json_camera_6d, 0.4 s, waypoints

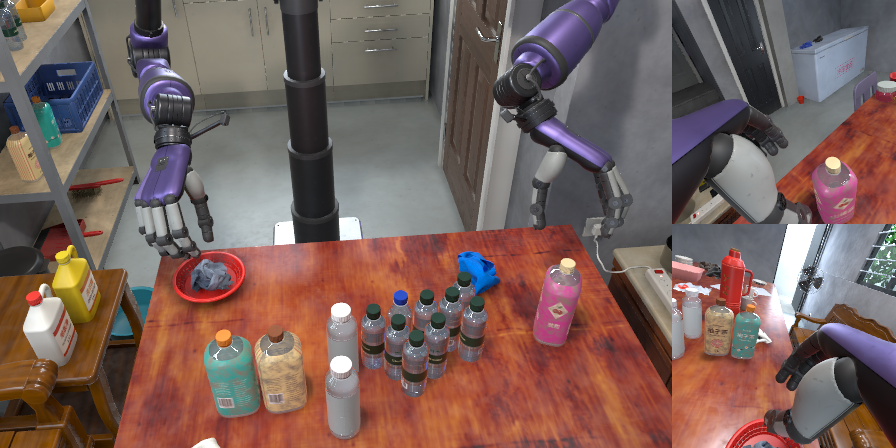R -337 43 1475, 32 88 35, -30 44 -84, 55, tips 26 41 218, 37 123 219, 7 123 219, -22 124 212, -48 127 191. L 538 -2 1361, -1 97 26, -93 -10 36, 115, tips 26 -11 218, 37 -153 220, 7 -152 219, -22 -153 213, -48 -156 191. Camera 1132, -4 -78 -63
{"right": {"position": [-0.337, 0.043, 1.475], "rotation": [0.899, -0.163, -0.407, -0.301, 0.443, -0.844], "gripper": 0.055, "thumb": [0.026, 0.041, 0.218], "index": [0.037, 0.123, 0.219], "middle": [0.007, 0.123, 0.219], "ring": [-0.022, 0.124, 0.212], "little": [-0.048, 0.127, 0.191]}, "left": {"position": [0.538, -0.002, 1.361], "rotation": [-0.376, 0.236, -0.896, -0.927, -0.101, 0.362], "gripper": 0.115, "thumb": [0.026, -0.011, 0.218], "index": [0.037, -0.153, 0.220], "middle": [0.007, -0.152, 0.219], "ring": [-0.022, -0.153, 0.213], "little": [-0.048, -0.156, 0.191]}}

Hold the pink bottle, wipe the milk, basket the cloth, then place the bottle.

{"right": {"position": [-0.337, 0.043, 1.475], "rotation": [0.899, -0.163, -0.407, -0.301, 0.444, -0.844], "gripper": 0.055, "thumb": [0.026, 0.041, 0.217], "index": [0.037, 0.123, 0.219], "middle": [0.007, 0.123, 0.219], "ring": [-0.022, 0.124, 0.212], "little": [-0.048, 0.127, 0.191]}, "left": {"position": [0.539, -0.003, 1.361], "rotation": [-0.376, 0.241, -0.895, -0.926, -0.106, 0.361], "gripper": 0.115, "thumb": [0.026, -0.011, 0.218], "index": [0.037, -0.153, 0.220], "middle": [0.007, -0.152, 0.219], "ring": [-0.021, -0.153, 0.213], "little": [-0.048, -0.156, 0.191]}}
